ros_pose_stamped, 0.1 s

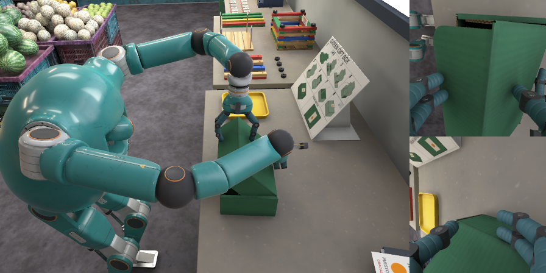R 659 60 113, 10 69 -72, 16 -72 -67, 48, tips 0 -33 145, 12 32 147, -12 32 147. L 518 48 178, -2 -14 -99, 100 5 -3, 84, tips 0 52 146, 12 -51 146, -12 -46 147. Base. Camera 535 -711 790, -12 77 -63, 99 12 -4
right_pose: {position: {x: 0.6588, y: 0.0603, z: 0.1127}, orientation: {x: -0.925, y: -0.056, z: -0.078, w: 0.367}}
right_gripper: {position: 0.0477}
right_thumb: {thumb_x: 0.0000, thumb_y: -0.0330, thumb_z: 0.1454}
right_index: {index_x: 0.0115, index_y: 0.0318, index_z: 0.1467}
right_middle: {middle_x: -0.0115, middle_y: 0.0318, middle_z: 0.1468}
left_pose: {position: {x: 0.5179, y: 0.0475, z: 0.1785}, orientation: {x: 0.688, y: 0.723, z: -0.057, w: 0.039}}
left_gripper: {position: 0.0836}
left_thumb: {thumb_x: 0.0000, thumb_y: 0.0524, thumb_z: 0.1456}
left_index: {index_x: 0.0115, index_y: -0.0507, index_z: 0.1463}
left_middle: {middle_x: -0.0115, middle_y: -0.0458, middle_z: 0.1467}
base: {forward: 0.0000, left: 0.0000, turn_left: 0.000}

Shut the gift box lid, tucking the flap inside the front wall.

right_pose: {position: {x: 0.6593, y: 0.0601, z: 0.1127}, orientation: {x: -0.925, y: -0.056, z: -0.078, w: 0.368}}
right_gripper: {position: 0.0474}
right_thumb: {thumb_x: 0.0000, thumb_y: -0.0326, thumb_z: 0.1459}
right_index: {index_x: 0.0115, index_y: 0.0319, index_z: 0.1466}
right_middle: {middle_x: -0.0115, middle_y: 0.0322, middle_z: 0.1470}
left_pose: {position: {x: 0.5169, y: 0.0468, z: 0.1695}, orientation: {x: 0.690, y: 0.719, z: -0.014, w: 0.079}}
left_gripper: {position: 0.0725}
left_thumb: {thumb_x: 0.0000, thumb_y: 0.0456, thumb_z: 0.1456}
left_index: {index_x: 0.0115, index_y: -0.0461, index_z: 0.1464}
left_middle: {middle_x: -0.0115, middle_y: -0.0431, middle_z: 0.1467}
base: {forward: 0.0000, left: -0.0001, turn_left: 0.000}
